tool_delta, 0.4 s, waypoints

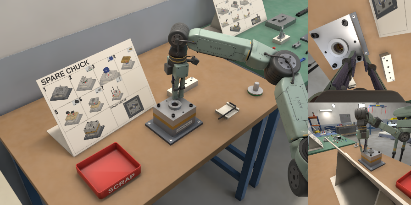R 82 761 1010, 0 100 0, -36 0 93, 21. Base. Camera 880, 0 63 78, 100 1 0

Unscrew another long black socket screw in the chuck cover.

R500500500500500500479 B500500500
